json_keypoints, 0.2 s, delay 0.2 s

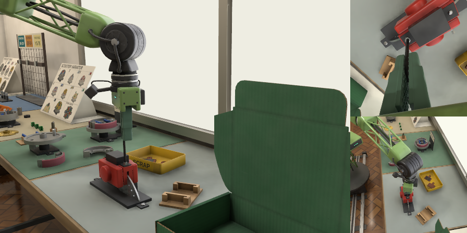R 1036 -89 146, -1 -1 -100, -48 88 0, 4. Base. Camera 1285 -922 395, -15 97 -21, 99 15 -2
{"arm": {"points": [1038.1, -88.4, 265.6, 1042.1, -99.8, 145.6, 1030.5, -78.4, 145.7]}, "base": [0.0, 0.0, 0.000]}

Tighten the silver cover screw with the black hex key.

{"arm": {"points": [1038.5, -89.1, 264.6, 1046.7, -107.9, 144.5, 1026.3, -70.8, 144.8]}, "base": [0.0, -0.1, 0.000]}
